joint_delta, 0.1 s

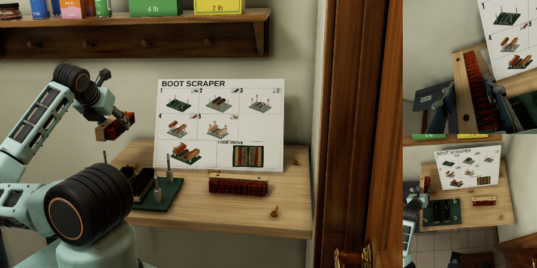R joints -93 109 -125 110 -62 -85 -19, 513 412 997, 69 24 -68, 31 -95 -1, 55. Torso joints 298. Base. Camera -380 -496 1414, 78 52 -35, 54 -84 -5

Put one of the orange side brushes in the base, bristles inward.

R440524497613485454453487 B500500500
